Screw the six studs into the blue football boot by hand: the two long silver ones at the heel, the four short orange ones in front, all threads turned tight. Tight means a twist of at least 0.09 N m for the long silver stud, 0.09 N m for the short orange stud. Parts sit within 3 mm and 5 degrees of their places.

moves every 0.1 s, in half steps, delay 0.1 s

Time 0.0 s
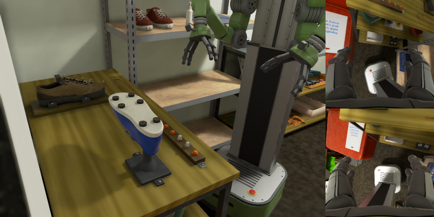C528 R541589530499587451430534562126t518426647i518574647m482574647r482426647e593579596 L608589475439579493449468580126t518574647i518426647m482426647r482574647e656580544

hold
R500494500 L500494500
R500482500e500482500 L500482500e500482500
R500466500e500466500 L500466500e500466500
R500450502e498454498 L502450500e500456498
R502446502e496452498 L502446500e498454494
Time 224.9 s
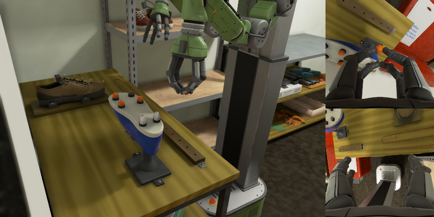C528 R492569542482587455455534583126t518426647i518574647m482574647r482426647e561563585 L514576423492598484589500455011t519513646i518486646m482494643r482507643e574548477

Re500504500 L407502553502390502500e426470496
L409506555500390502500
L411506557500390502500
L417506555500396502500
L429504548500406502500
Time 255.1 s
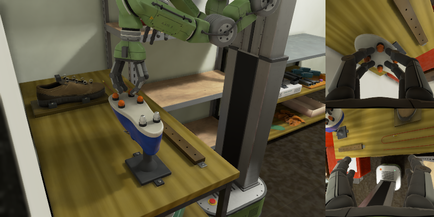C528 R492569542482587454455534583126t518426647i518574647m482574647r482426647e561563585 L475586441497599483599501484022t518519646i518481647m482481646r482519646e547546478

L516504503500386500500
L516504507500388500500
L512504507500404500500
L510504505500424500500
L506502504502456500500
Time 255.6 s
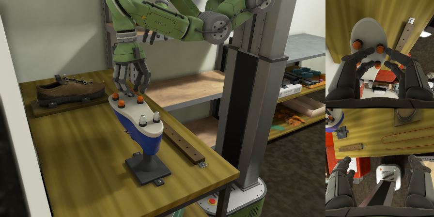C528 R492569542483587454455534583126t518426647i518574647m482574647r482426647e561563585 L479588443512598487571500570022t518519646i518481647m482481646r482519646e542544476

hold
hold
hold
Lt500496500i500505500m500504500r500496500
L502500502498504502500
L502500502498510502500t500496500i500505500r500496500
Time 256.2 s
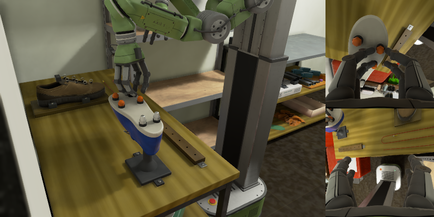C528 R492569542483587454455534583126t518426647i518574647m482574647r482426647e561563585 L479588443514599490562500579018t518517646i518483647m482483646r482518646e541543475

L502498500500516500500t500495500i500505500m500504500r500495500
L500498498500532500500t501500500i500500499m500504500
L498498496500552500500i500500499m500504500r500496500
L494498494500580500500t500494498i500508497m500504498r500495498
L490498495498602500500t500486495i500521492m500515493r500484493
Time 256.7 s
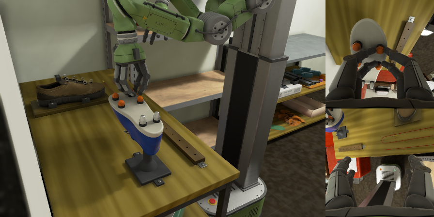C528 R492569542483587454455534583126t518426647i518574647m482574647r482426647e561563585 L478588442509599486582500557016t519516647i518484647m482488646r482512646e543544476

L488498497498614500500t500478490i500531484m500525486r500475485
L488498501498616500500t500476488i500532482m500524486r500476485
L488498503500616500500r500478487
L488498505500616500500
L488498509498616500500
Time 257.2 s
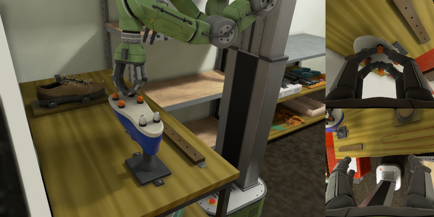C528 R492569542483587454455534583126t518426647i518574647m482574647r482426647e561563585 L474588442493599485591500460011t519514646i518487646m482495643r482505643e548547478

L491498511498616500500
L493498512498616500500
L495498514500616500500
L499498514500616500500
L501498514500616500500
